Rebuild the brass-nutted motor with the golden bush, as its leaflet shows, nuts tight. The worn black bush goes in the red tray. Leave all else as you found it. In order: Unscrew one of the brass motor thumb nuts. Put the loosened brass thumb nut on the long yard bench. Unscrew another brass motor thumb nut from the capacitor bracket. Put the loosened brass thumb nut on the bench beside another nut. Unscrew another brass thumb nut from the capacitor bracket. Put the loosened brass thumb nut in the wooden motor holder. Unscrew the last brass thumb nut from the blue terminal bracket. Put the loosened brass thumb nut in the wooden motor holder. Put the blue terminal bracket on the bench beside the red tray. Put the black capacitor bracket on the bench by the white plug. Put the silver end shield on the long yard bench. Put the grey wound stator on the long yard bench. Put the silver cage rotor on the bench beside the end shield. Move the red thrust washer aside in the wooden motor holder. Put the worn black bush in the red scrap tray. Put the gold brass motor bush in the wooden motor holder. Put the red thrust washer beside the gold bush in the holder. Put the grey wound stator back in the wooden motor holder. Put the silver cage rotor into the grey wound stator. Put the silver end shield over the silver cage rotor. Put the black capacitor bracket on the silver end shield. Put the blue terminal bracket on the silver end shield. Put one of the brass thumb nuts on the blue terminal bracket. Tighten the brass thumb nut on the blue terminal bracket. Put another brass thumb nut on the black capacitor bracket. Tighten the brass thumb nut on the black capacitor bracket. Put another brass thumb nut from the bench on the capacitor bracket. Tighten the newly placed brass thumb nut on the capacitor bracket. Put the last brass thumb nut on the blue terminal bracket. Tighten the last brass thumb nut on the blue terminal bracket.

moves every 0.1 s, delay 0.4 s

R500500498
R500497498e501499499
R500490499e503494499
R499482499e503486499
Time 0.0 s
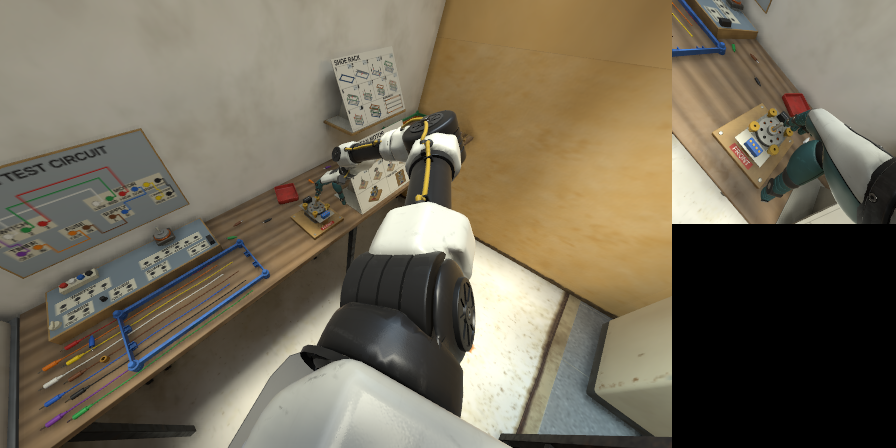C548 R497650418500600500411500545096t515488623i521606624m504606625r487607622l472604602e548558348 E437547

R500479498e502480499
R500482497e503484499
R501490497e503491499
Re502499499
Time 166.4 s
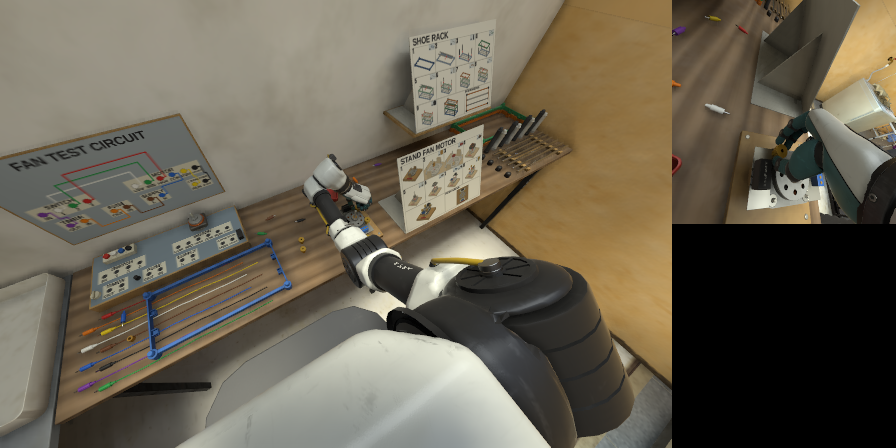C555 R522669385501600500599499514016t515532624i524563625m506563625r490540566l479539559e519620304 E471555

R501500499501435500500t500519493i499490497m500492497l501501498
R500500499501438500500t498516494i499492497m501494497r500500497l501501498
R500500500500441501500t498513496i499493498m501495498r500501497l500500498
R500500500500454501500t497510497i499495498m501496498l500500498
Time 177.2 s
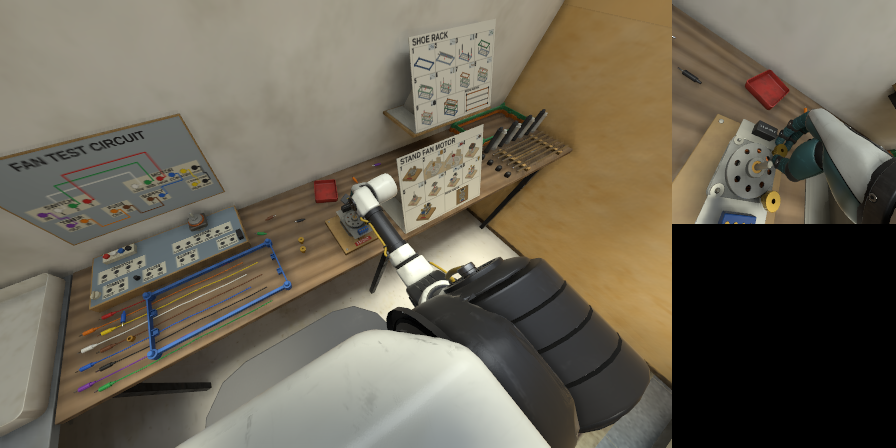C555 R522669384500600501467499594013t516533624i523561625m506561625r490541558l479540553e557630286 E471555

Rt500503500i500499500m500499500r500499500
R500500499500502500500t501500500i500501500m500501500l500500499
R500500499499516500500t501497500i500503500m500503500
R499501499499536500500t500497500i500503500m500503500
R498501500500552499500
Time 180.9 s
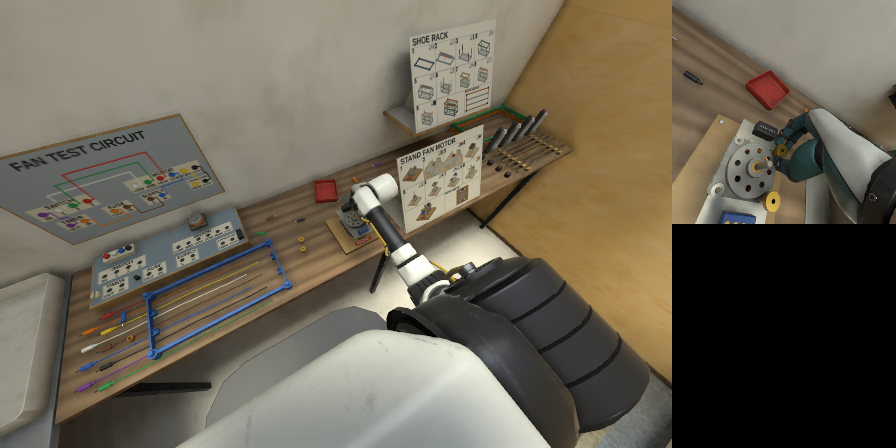C555 R522669384500600500466499594014t514532624i524561625m506561625r490541557l478541551e558630287 E471555

R499501499500557499500
R498500500500562499500
R498501500500565499500t501499500i500501500r500500502l501500502
R498500500500565499500m500501500r500501505l501499505
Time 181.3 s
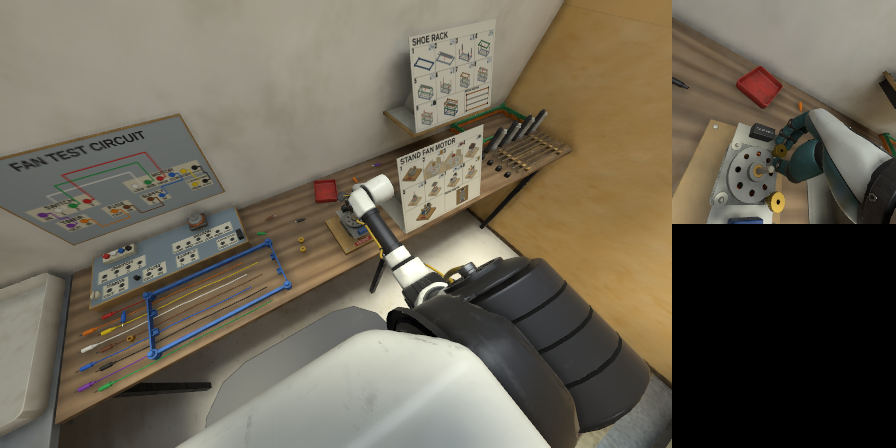C555 R522669384499600500487500599018t514530624i524564625m505563625r490541557l478541551e554631286 E471555

R498500500500565499500r500500505
R498500500500564498500t501499500i500501500m501501500
R499499500500545498500r500500502l500500502
R499499499500522498500r500500502
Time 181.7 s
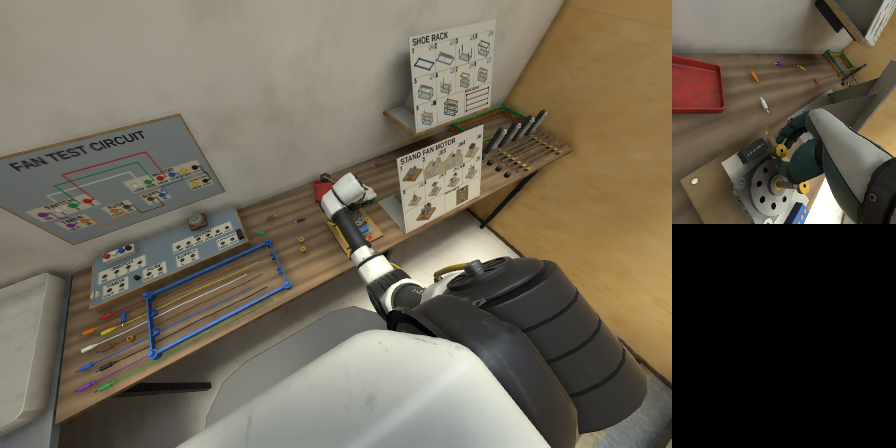C555 R522669385499600500565501576021t514529624i524565625m506565625r490540558l478540552e534632288 E471555

Rt500499500r500500502l500500502
Rr500500502l500500502
Rr500500502
Rt500503501i499496500m500495500r500500502
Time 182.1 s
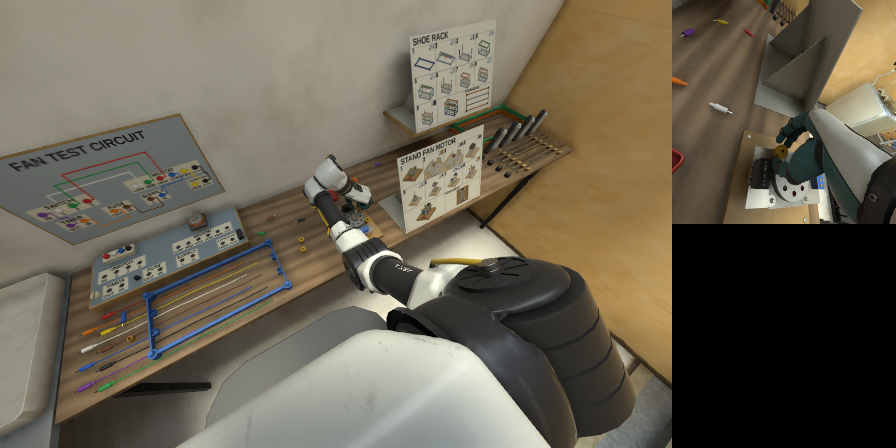C555 R522669385500600501599500514023t515528624i524566625m506566625r490541562l479540557e520621302 E471555

R500501499500499501500
R500501499500490501500i500496500
R500501499500467500500t500502499i500499500m500499499
R499501499500447500500t501512496i499496498m499496497r500500498l501500499
R500500498500437500500t502517495i499493498m499493497r500500497l501500497
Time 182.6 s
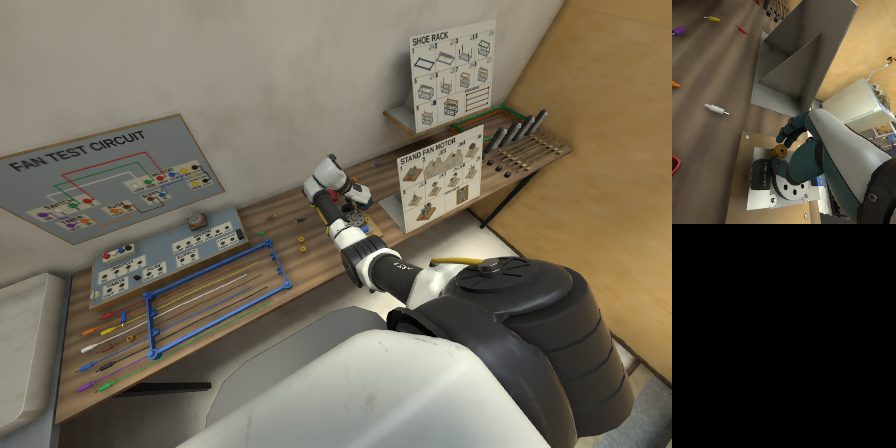C555 R522669385501600500599499512023t515528624i524565625m507566625r490540565l478540559e519620304 E471555

R500499499501436500500t502519494i499491497m500491497
R501499499501435500500t502526489i498487495m500487495r500500497
R500499500501436501500t502528487i497486495m500487494r500500497l500500498
R500499500500440501500t502529487i497484495m499485494l500500498
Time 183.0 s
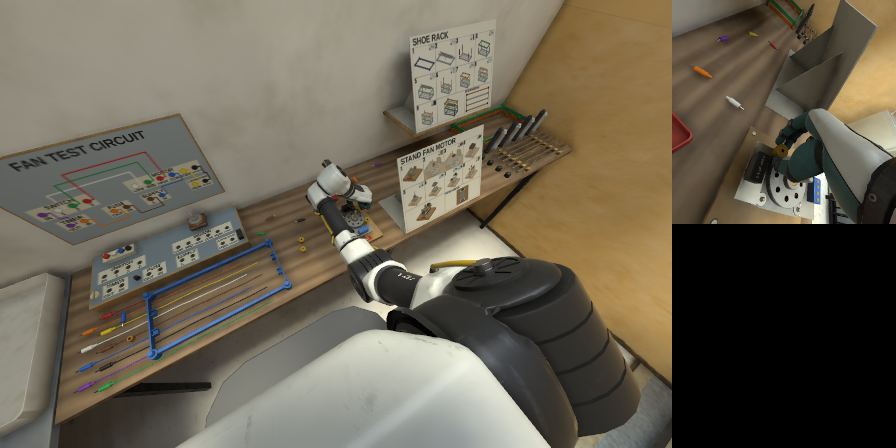C555 R522670385500600500581500558014t516533623i523562625m506562624r490540565l479540559e529630292 E471555

R500499500500446501500t501525489i498486495m499487494r500500497l500501498
R499499500501465501500t500522491i498488496m500489495l501501498
R499499500501485501500t499516494i499492497m500492497r500501497l500501498
Rt498511496i499494498m500495498l500501498
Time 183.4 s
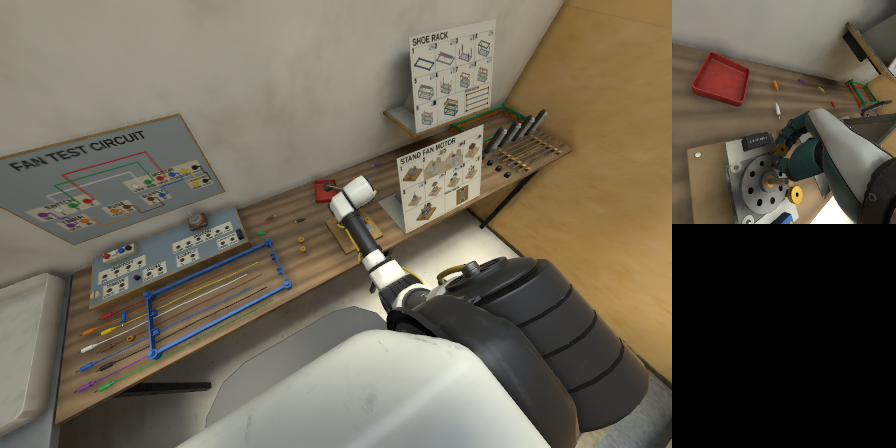C555 R522670384500600500517500599012t517534623i524561625m506560624r490540562l479540556e544633285 E471555

Rt498504499i500498499m500498499r500501498l500500498
Rt498502500i499499500r499501499l500501499
Rt499502500m501499500r499501500l500500501
hold
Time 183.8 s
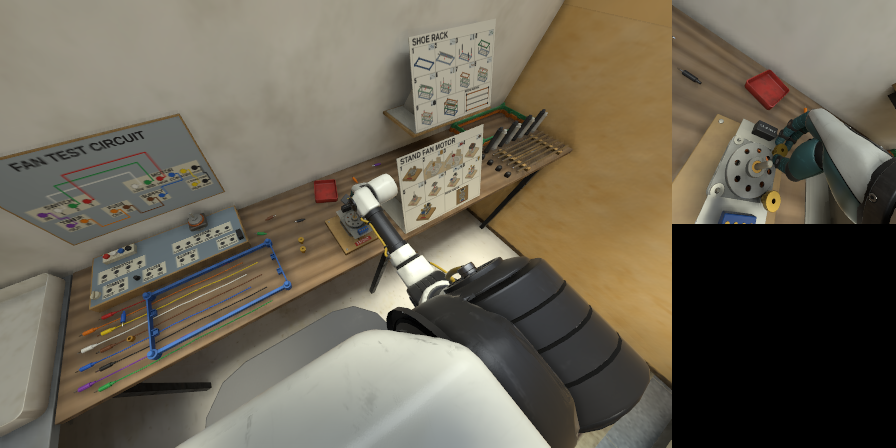C555 R522669384500600501466499594012t516534624i524561625m506560625r490540559l479541553e557630286 E471555

Rt500501500i500499500m500499500r501500500l500499500
R499501499500505500500t500500499i501501500m499501500l500500499
R499501499499523500500t500497499i501503499m499503499
R499501499499542499500
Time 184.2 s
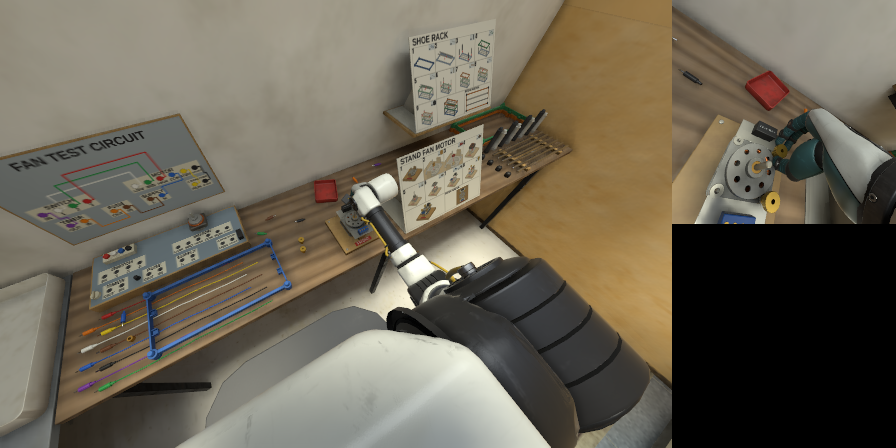C555 R522669385499600501467499594015t515531624i524562625m506561625r490542557l478541552e558630286 E471555

R499501499500555499500
R498501500500561499500t500498500m500502500r500499502l500500501
R498501500500564499500t500499501i499501501m501502501r499500504
R498500500500565498500r499500504l501497503
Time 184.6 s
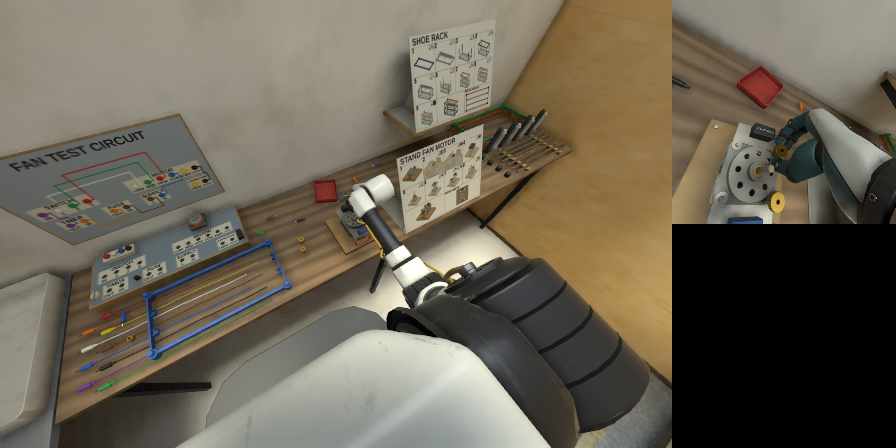C555 R522669384499600500486500599019t515530624i524564625m505563625r491542557l478541552e555631286 E471555

R499500500500565498500r499500504l501499503
R499500500500565498500r500500503
R499499499500547498500l500500502
R500499499500524499500r500500502
